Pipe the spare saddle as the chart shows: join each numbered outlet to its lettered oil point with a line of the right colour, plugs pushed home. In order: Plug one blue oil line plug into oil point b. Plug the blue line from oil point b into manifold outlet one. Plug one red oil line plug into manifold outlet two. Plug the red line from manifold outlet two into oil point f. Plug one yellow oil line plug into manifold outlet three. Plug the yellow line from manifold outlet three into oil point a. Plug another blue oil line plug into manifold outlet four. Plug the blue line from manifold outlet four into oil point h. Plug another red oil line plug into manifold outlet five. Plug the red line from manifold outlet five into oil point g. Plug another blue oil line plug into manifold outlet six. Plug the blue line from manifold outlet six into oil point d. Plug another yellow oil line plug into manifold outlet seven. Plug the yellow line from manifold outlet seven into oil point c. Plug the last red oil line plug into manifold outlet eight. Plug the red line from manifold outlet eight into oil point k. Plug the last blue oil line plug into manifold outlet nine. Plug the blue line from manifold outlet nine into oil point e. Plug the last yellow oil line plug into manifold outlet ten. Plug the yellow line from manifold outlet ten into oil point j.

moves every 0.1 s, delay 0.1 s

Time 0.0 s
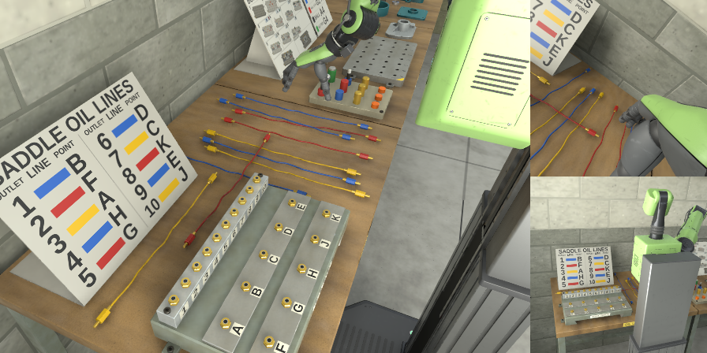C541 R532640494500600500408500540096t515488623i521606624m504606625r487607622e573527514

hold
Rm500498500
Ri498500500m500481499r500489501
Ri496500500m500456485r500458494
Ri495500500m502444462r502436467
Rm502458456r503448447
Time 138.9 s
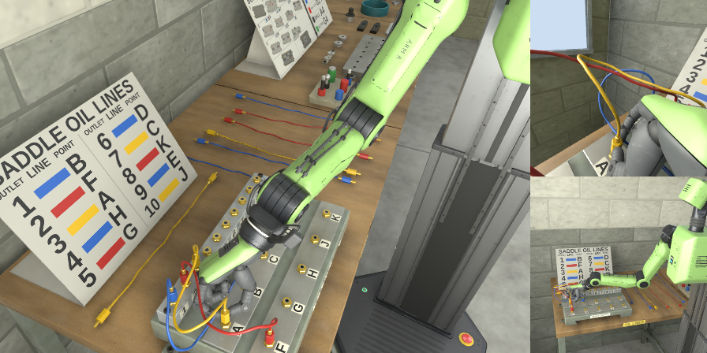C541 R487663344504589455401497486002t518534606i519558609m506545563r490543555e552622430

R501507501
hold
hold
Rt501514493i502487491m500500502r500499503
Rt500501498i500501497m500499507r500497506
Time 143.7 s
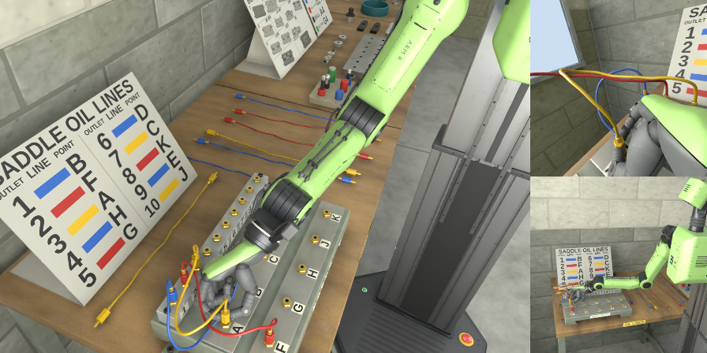C541 R488663342501575434400500497002t517534606i518558609m507544563r490542556e554624435

R504515503502500499500
R504516503
R504518504
R504515504
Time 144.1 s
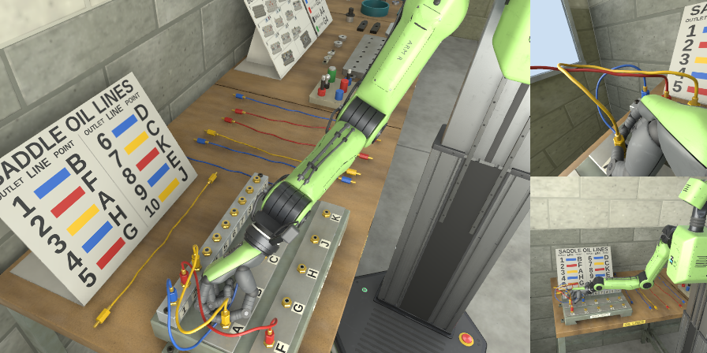C541 R488665342502576435400499496002t519535605i518559609m507544563r490542556e555624434

R504515504502500498500
R503512503
R502506501502501498500
R501502500
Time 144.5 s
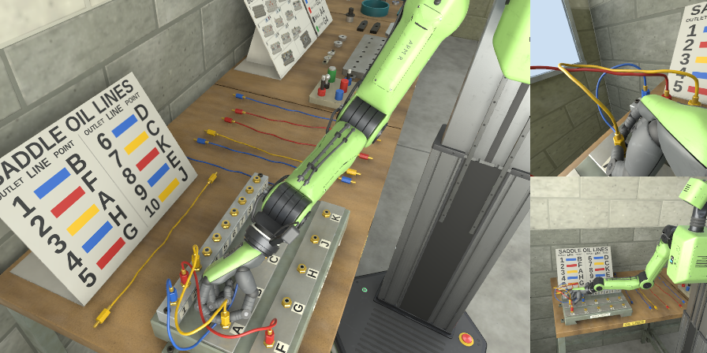C541 R488665342502576435400499496002t519535605i518559609m507544563r490542556e555624434

R500500500
R501501500
R502505501
R502510502
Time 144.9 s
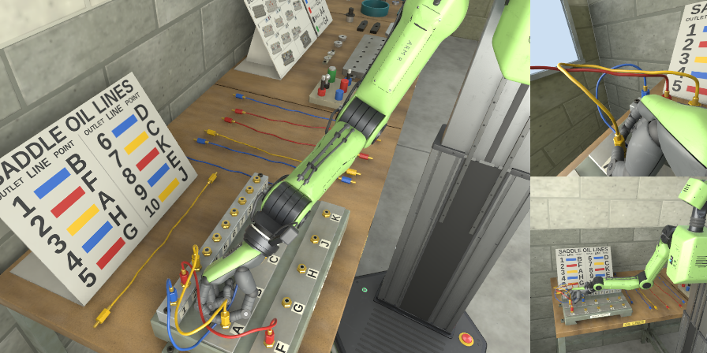C541 R488665342502576436400500497002t519535606i518559610m507544563r490542556e555624434

R503514503
R503512502
R502507501
R501504501
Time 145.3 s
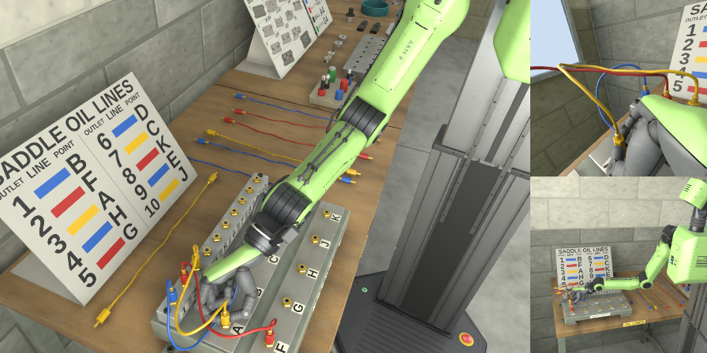C541 R488665342502576434400499497002t519535605i518559609m507544563r490542556e555624434

hold
hold
Ri505477484m500501499r500501500
Rt501514493i504483489m500500502r500500502
Rt499502498i501497495m500500506r500498506
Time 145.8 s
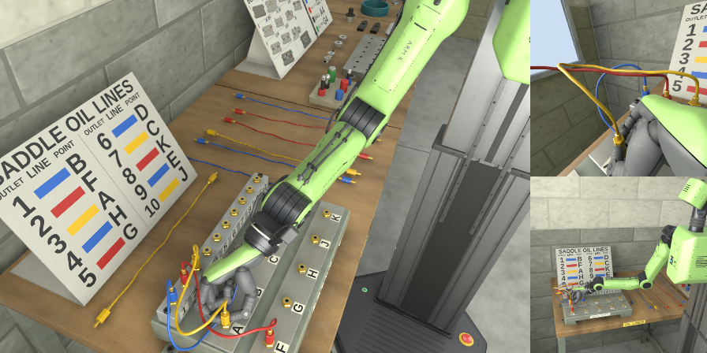C541 R488665342502576435400500497002t519535606i518559609m507545563r490543556e555624434

Rt498494500i499507498m500497509r500497507
Rt498492501i499509499m500499509r500499505
Rt499490502i499509500m499500505r500500505
Rt500495501i500504500m499502506r500500504
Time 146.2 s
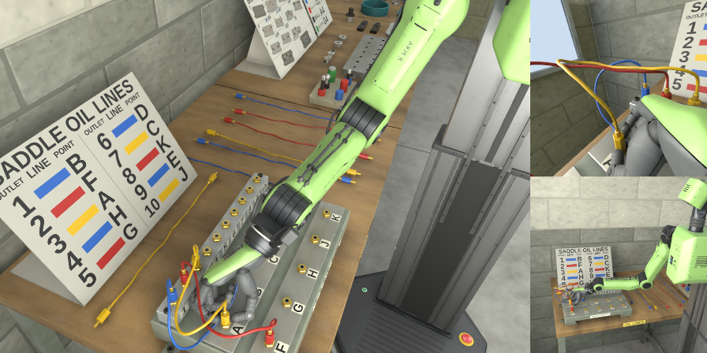C541 R488666342502577436400501497010t517529606i517566608m507543572r490540563e555624434

hold
R500498500t500501500i500499500m500501504
R500486503500501500500
R500472508500502501500m500500499
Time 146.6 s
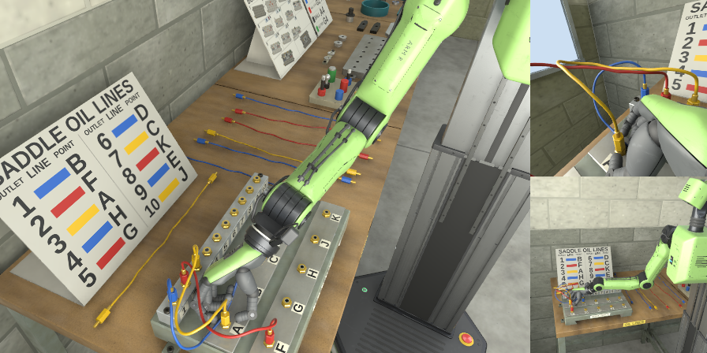C541 R488665342502577436400501497015t517526606i517568607m506544577r490540566e555624434

R505462516500501502500
R513461524500501503500m500500498
R525476536m500499498
R535492544501498500500
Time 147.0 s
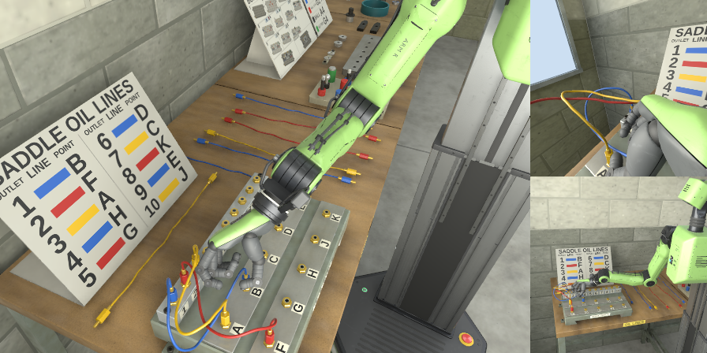C541 R491650351499576436400497499014t517527606i517568607m506544576r490540566e554624444

R540500548501497499500
R539500548502496499500
R525500549506497500500
R506500551511499501500
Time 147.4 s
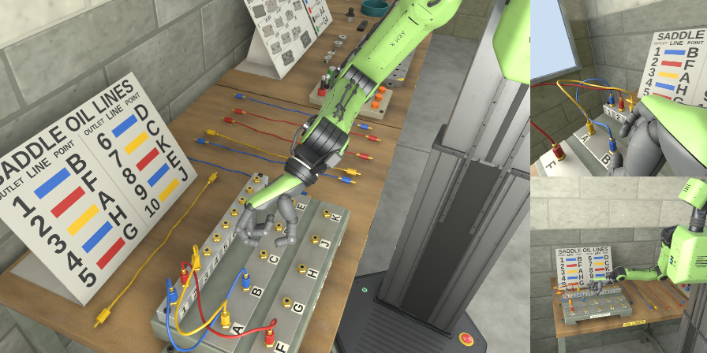C541 R507649371502578438400498495014t517527606i517568607m506543574r490540566e557619469

R488500547514503502500
R477500540515506503500
R477500532514506504500
R482500524511505503500
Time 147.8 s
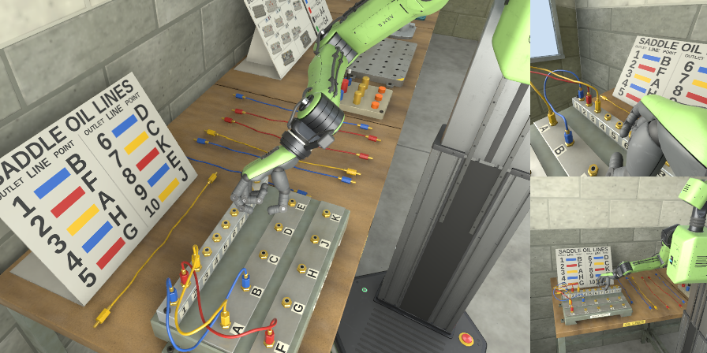C541 R501649391496589455400495500014t517527606i517568607m506543574r490540566e547605485

R490499513506503502500
hold
hold
hold
hold
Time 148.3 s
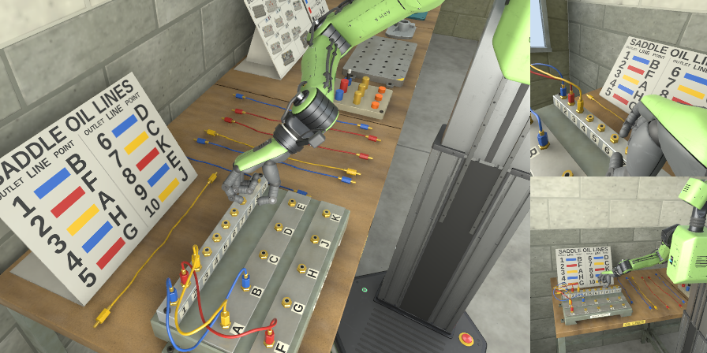C541 R497649396492592462400492503014t517527606i517568607m506543574r490540566e542600487

R500500500
R500501500
hold
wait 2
B502500495
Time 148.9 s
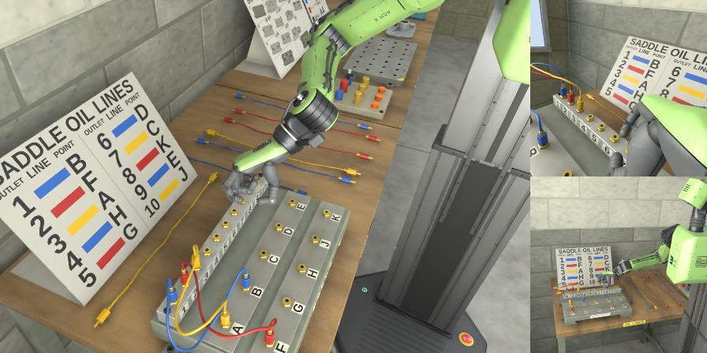C541 R497649396492592462400493503014t517527606i517568607m506543574r490540566e542601486

B509500481
R499500500 B519499463
R498501500 B526499448
B528499444
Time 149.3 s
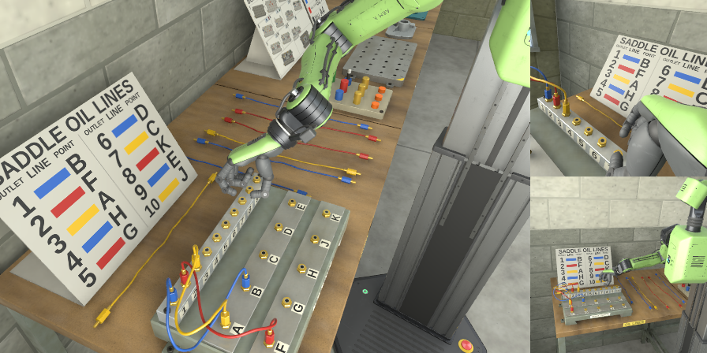C541 R492649402489592462401492510014t517527606i517568607m506543574r490540566e543600488

B526499448
B520499459
B510500478
R502499500
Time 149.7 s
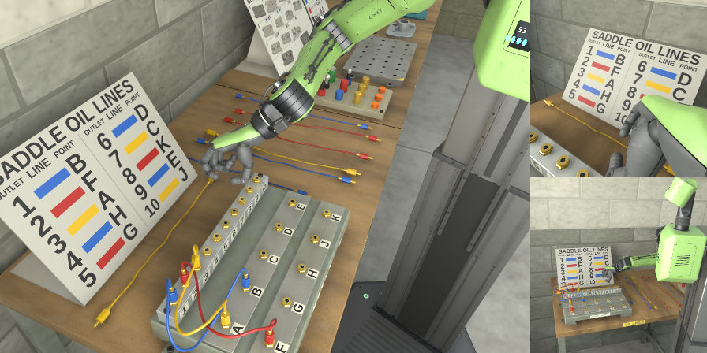C541 R483650414484592464403493524014t517527606i517568607m506543574r490540566e546600492

hold
hold
hold
R499500499
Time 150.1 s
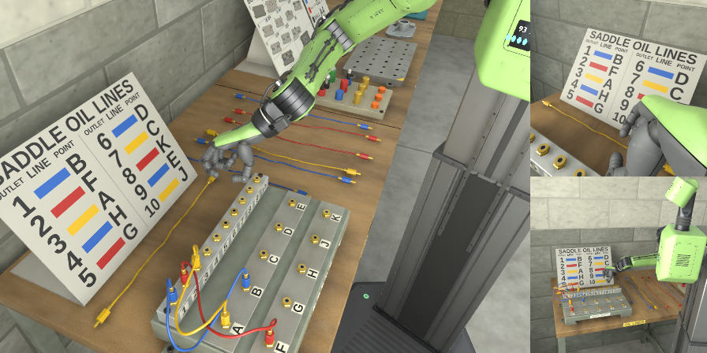C541 R483649414484592464403493524014t517527606i517568607m506543574r490540566e547600492

hold
hold
R497503512504502500500
R492507526509504500500
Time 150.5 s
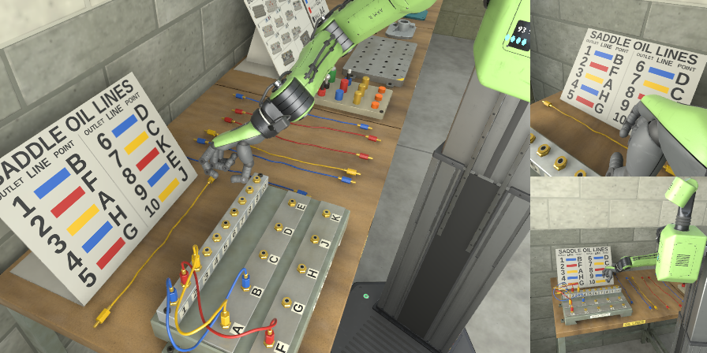C541 R483649414484592465403492524014t517527606i517568607m506543574r490540566e547601492

R489510538513506499500
R489513545515508499500
R489515551516508499500
R490516553516508498500
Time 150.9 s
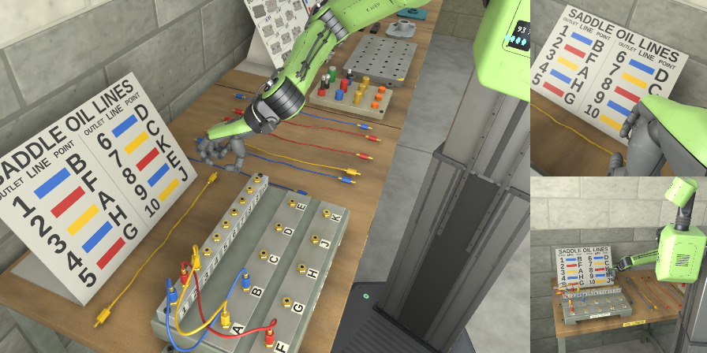C541 R478655432483597485406488531014t517527606i517568607m506543574r490540566e543594496

R490517554516507498500
R488517554516505498500
R485518554516502498500
R481518553515499497500
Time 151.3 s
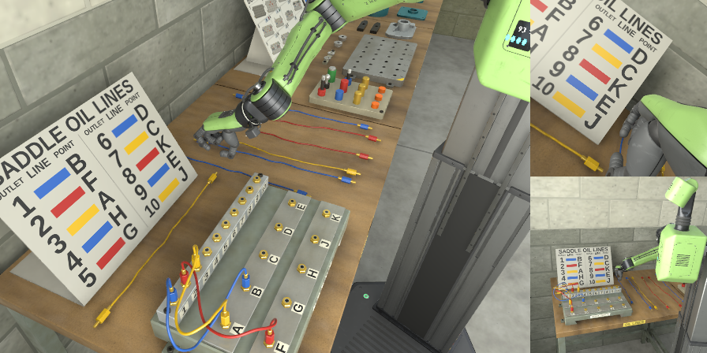C541 R473662456485598509408483536014t517527606i517568607m506543574r490540566e541588499

R476518551515493496500
R471516547515487495500
R468513540515482494500
R467510533514478495500
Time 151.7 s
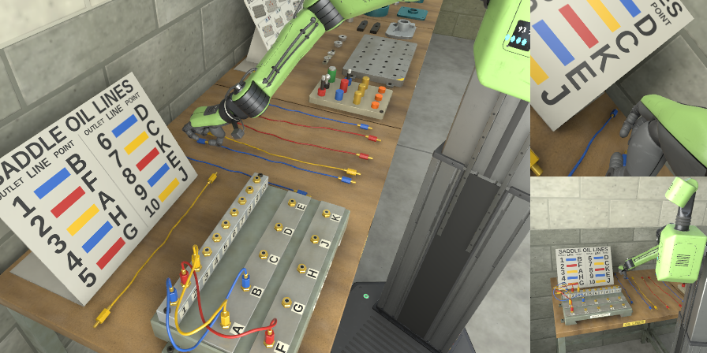C541 R463670478489595529403483519014t517527606i517568607m506543574r490540566e540586499

R468506525513476495500
R471503518512475497500
R473501511512475498500
R475499506512475499500
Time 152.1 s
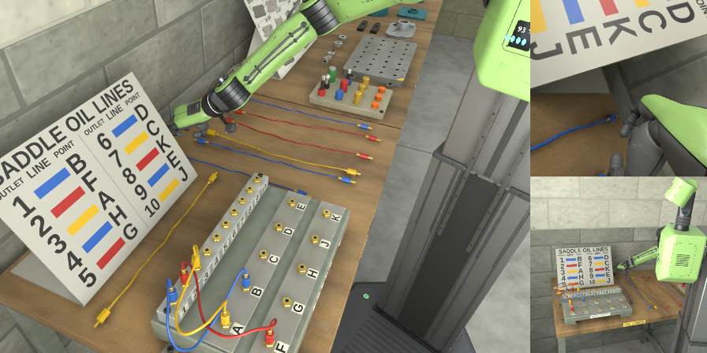C541 R450673489482589542402489482014t517527606i517568607m506543574r490540566e537588497

R477498501512475500500
R479497498512475502500
R481497494512475503500
R483497492512476504500
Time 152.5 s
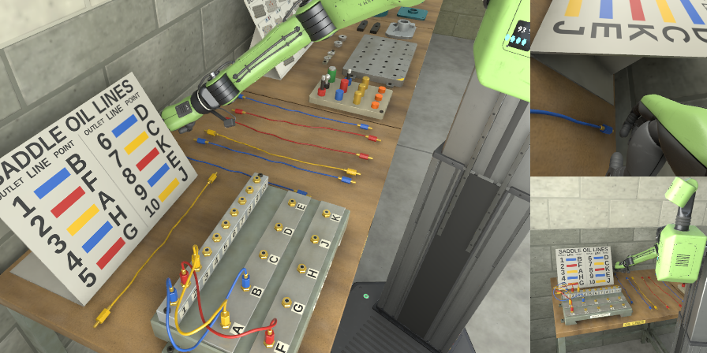C541 R440672489465580548416495446014t517527606i517568607m506543574r490540566e535591493

R485496492512479505500
R487496492511481505500
R490497493509485505500
R493497494507489504500
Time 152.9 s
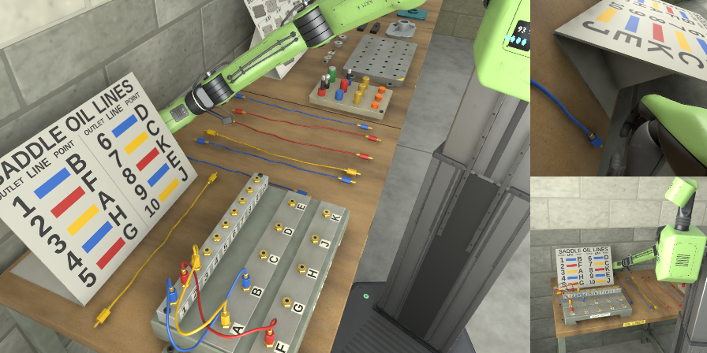C541 R433670486445569547436501423014t517527606i517568607m506543574r490540566e534593490

R496498496504494502500
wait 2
R500500500500500500500
hold
R500501500
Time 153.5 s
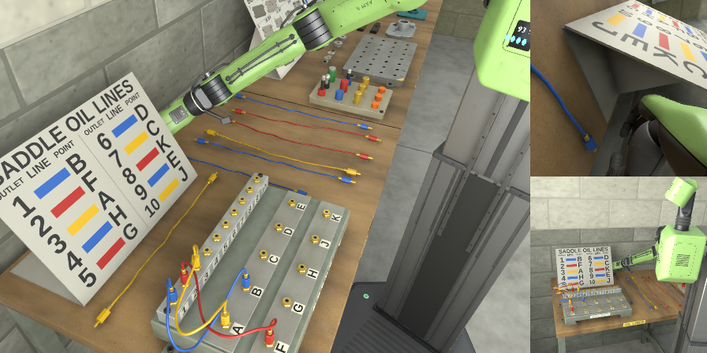C541 R432670485439565546442503418014t517527606i517568607m506543574r490540566e533594488

R499505502500500501500
R499511502
R499515501500500502500
R498517501500500502500
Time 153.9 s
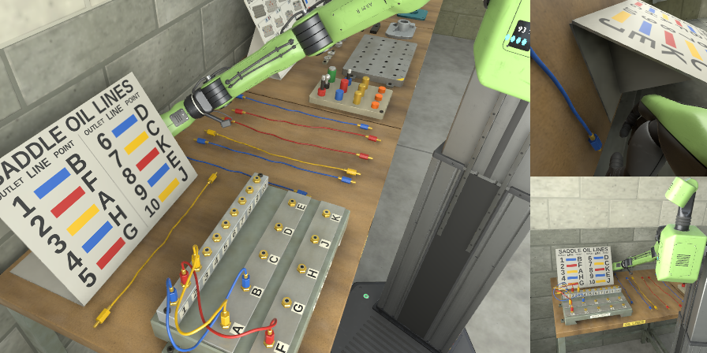C541 R431673485438564546442503418014t517527606i517568607m506543574r490540566e533597486

R498517501500501503500
R499516500
R500513500501501502500
R500510500
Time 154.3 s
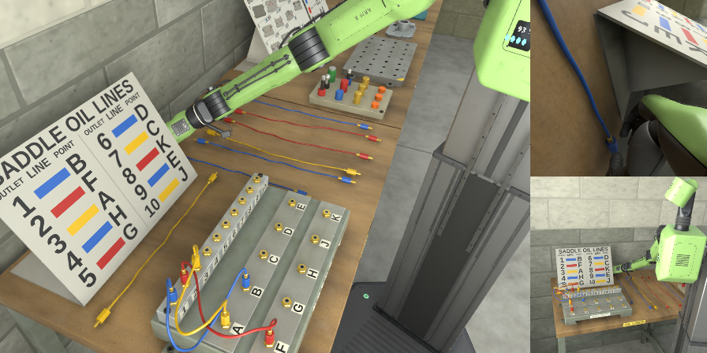C541 R431680486437562546442501419014t517527606i517568607m506543574r490540566e530602476

R500506500500501501500
R500504499500501501500
R500502500
hold
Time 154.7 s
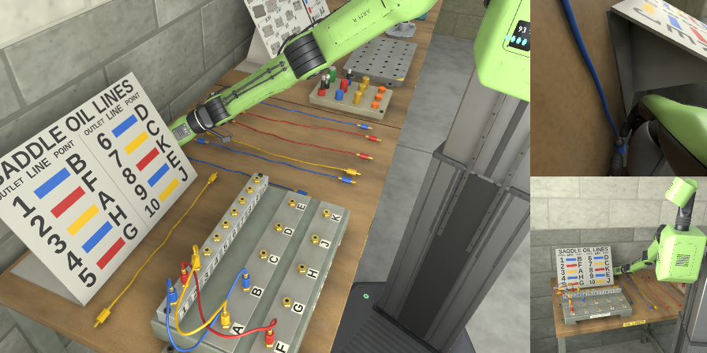C541 R431682486436561547441500420014t516527606i517568607m506543574r490540566e528604470

Rt501499500
hold
Rt501504500i500496500
hold
R501502500i500495500
Rt501503500i501495500
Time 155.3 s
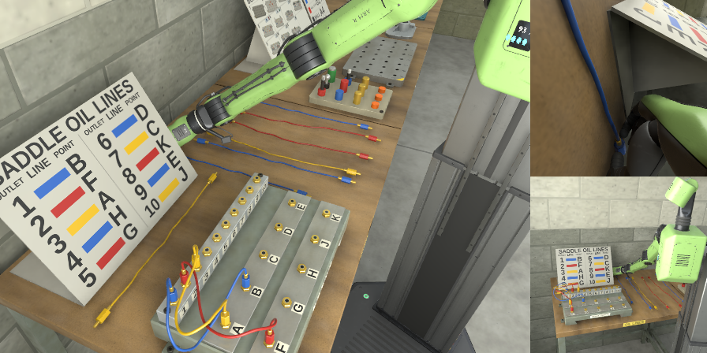C541 R431682485436561547441500420011t517529606i517566608m506543574r490540566e527604469

Ri501495500
Ri501495500
Rt501502500i501495500
Rt500503501i500495500
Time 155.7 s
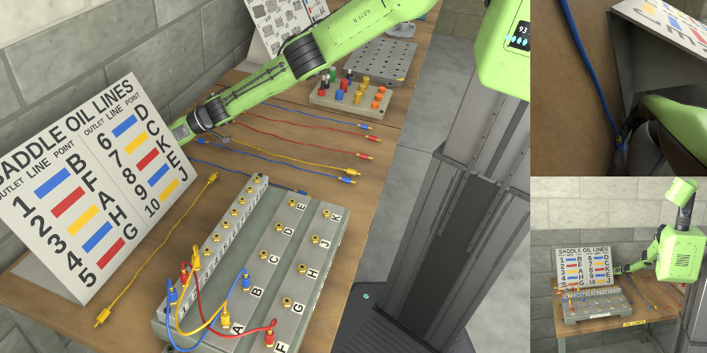C541 R430682485436561547441499419006t517531606i518563608m506543574r490540566e527604469

Ri500497500
Rt501505497i501493496m500501499r500500499
R501502502t502512493i503486492m500500497r500500497
Rt503518489i504481487
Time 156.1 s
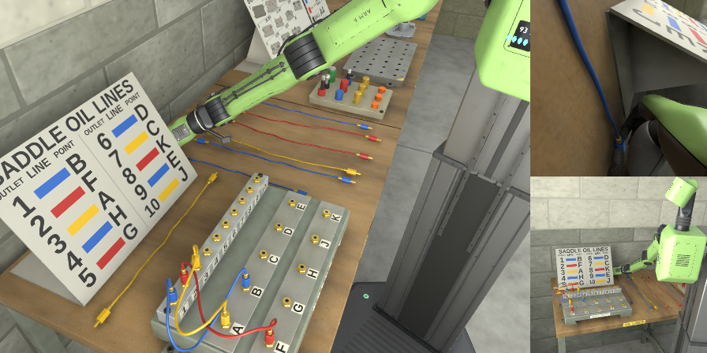C541 R430682485436561547441499419004t517533607i518561609m506543574r490540566e527604469

R501501502t502516491m500500497r500500497
R502500503t502518491i504480488m500500497r500500497
R501496507501500498500m500500497
R503490512i504480487m500500497r500500497
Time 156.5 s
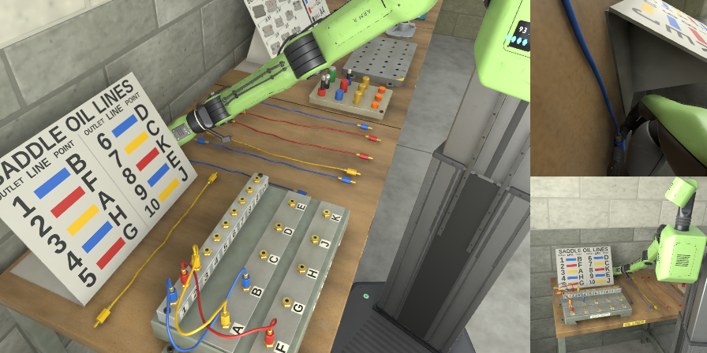C541 R431682485436561547441500419003t518534605i518561608m506543570r490540562e528604470

R511483516497496497500t501516491i504482488m500500497r500500497
R521480515493490496500t500512493i503486491m500500497
R528479504488484495500t499508495i502490494m500500497r500501497
R532480492484480493500t499510494i502489493m500500497
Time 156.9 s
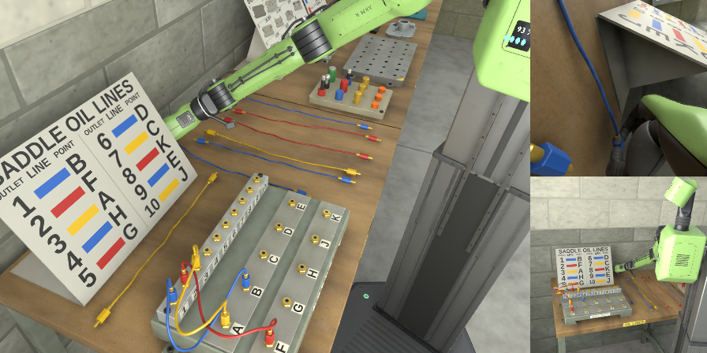C541 R435676491436566540446499416002t519534606i518559608m506543566r490540559e534598485

R535480484483479489500t500512493i503488492m500501498
R537479480483480485500t500515492i503486491r500501499
R538478474483482482500t501516491i503484490m500502499
R537479468484485479500t501518490i500483489r500502499
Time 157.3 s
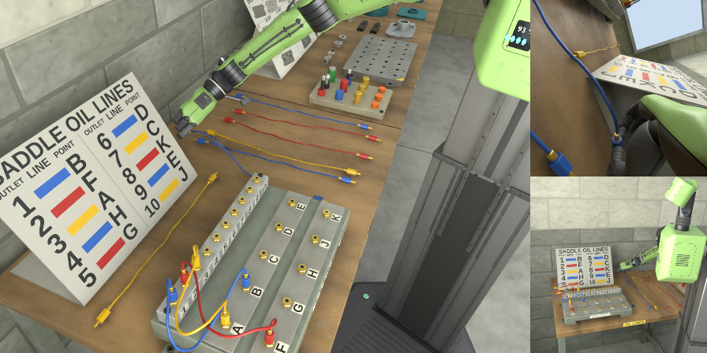C541 R449668485441580505471484406002t519534606i522558608m506544563r490542556e536585498

R532480460484490478500
R527480452484494477500
R522483445484500477500t503518489
R518486442484505478500
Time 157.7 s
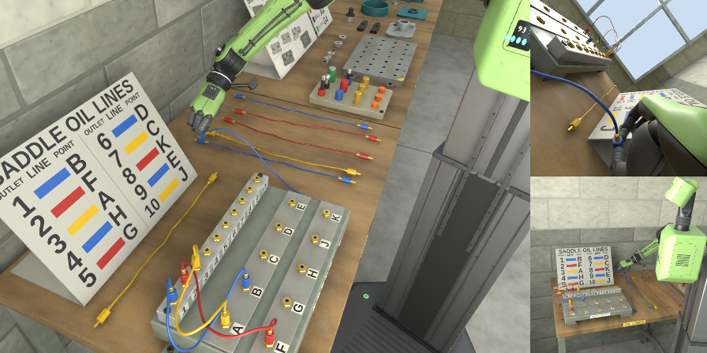C541 R464661467469592477478470407003t517534606i519559608m506545563r490543556e533573502

R512487440484509481500
R508487438485512484500
R505488438485515485500
R504490439485518486500
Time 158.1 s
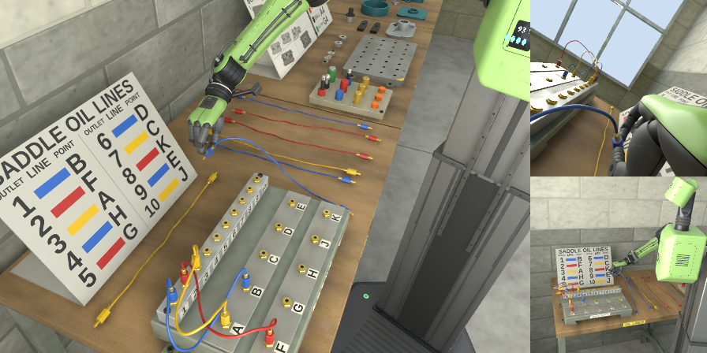C541 R471655441492591459457459419003t517534606i519559608m506545563r490543555e532574501

R504492441485521487500
R503492444485522487500
R503492448485523488500
R502494451486523488500
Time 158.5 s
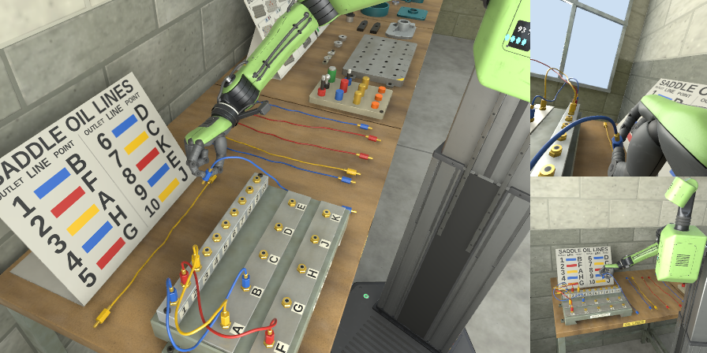C541 R473651415495581442428456446003t517534606i519559608m506545563r490543555e537585498

R502496454488523487500
R502497456490524486500
R502500458492524484500
R503503461494522483500
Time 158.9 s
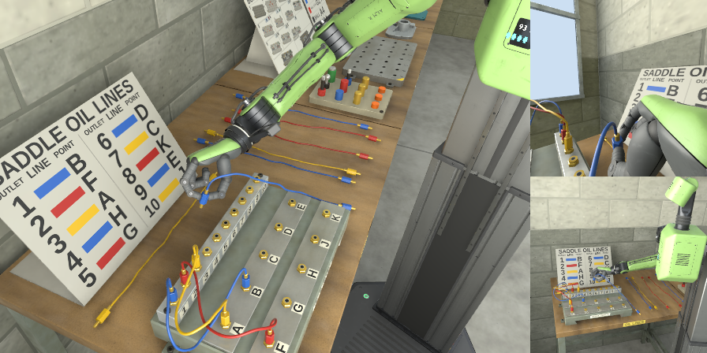C541 R474648395487571431408466482003t517534606i519559608m506545563r490543555e547604488

R504505465497520483500
R504505470499517484500
R504505476501512486500t503520488i504481487
R505504482501508489500
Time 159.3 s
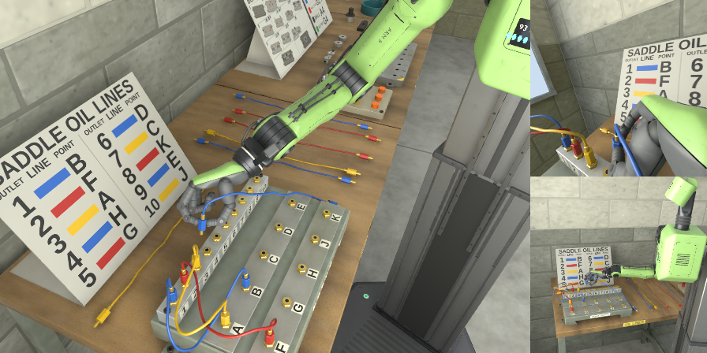C541 R475650380484570431401490513003t517534606i519559608m506545563r490543555e554619467

R504502490501504494500t502516491i503484490
Rt502512494i503488493m500500499r500500499
Rt501509495i502490495
R500500501500500500500
